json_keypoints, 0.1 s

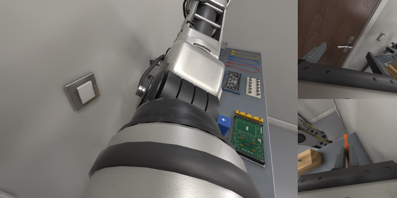R 149 -539 132, 38 65 -66, 84 -54 -6, 11. L 291 266 268, 61 -79 -7, -77 -61 18, 110. Base. Head -78 40. Camera 58 -83 512, 16 -75 -64, -98 -21 0
{"right": {"points": [103.6, -617.4, 211.5, 136.1, -531.1, 133.2, 161.7, -547.8, 131.4]}, "left": {"points": [217.3, 360.3, 276.7, 241.0, 225.9, 280.3, 340.8, 305.9, 256.4]}, "base": [0.0, 0.0, 0.000], "head": [-1.362, 0.698]}

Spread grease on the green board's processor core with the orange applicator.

{"right": {"points": [82.2, -641.8, 251.6, 111.3, -554.3, 174.1, 129.2, -563.2, 173.3]}, "left": {"points": [217.3, 360.2, 276.8, 241.1, 225.9, 280.3, 340.8, 305.8, 256.5]}, "base": [-0.1, 0.0, 0.000]}
